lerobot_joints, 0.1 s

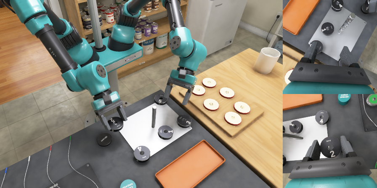R joints 14 26 117 -151 13 -50, 672 -336 82, 69 -5 -72, -7 -100 0, 59. L joints -24 52 71 19 38 114, 744 -97 105, 23 -62 -75, -95 -30 -4, 67. Camera 1078 -550 676, -54 45 -71, 64 77 0
{"right_j1.pos": 14.5, "right_j2.pos": 26.1, "right_j3.pos": 117.3, "right_j4.pos": -151.2, "right_j5.pos": 13.2, "right_j6.pos": -49.8, "right_grip.pos": 62, "left_j1.pos": -23.8, "left_j2.pos": 52.0, "left_j3.pos": 70.9, "left_j4.pos": 19.4, "left_j5.pos": 38.2, "left_j6.pos": 114.5, "left_grip.pos": 71}

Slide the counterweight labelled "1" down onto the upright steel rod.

{"right_j1.pos": 14.5, "right_j2.pos": 26.0, "right_j3.pos": 117.3, "right_j4.pos": -151.3, "right_j5.pos": 13.1, "right_j6.pos": -49.8, "right_grip.pos": 50, "left_j1.pos": -24.6, "left_j2.pos": 58.7, "left_j3.pos": 61.9, "left_j4.pos": 21.3, "left_j5.pos": 40.2, "left_j6.pos": 116.0, "left_grip.pos": 71}
